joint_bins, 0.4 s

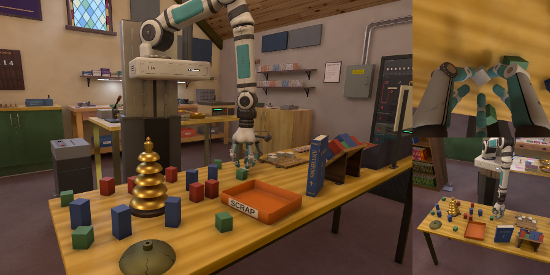R joints -42 62 112 2 6 159, 367 278 761, 0 0 -100, -49 -87 0, 47, tips 0 -31 146, 30 -9 146, 18 25 146, -18 26 146, -30 -9 146. Torso joints 813. Camera 1189 -279 1055, -89 41 -19, 42 91 2

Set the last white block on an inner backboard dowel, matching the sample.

128 135 124 128 126 127 76 128 128 128 128 128 128 128 128 128 128 128 128 128 128 128 128
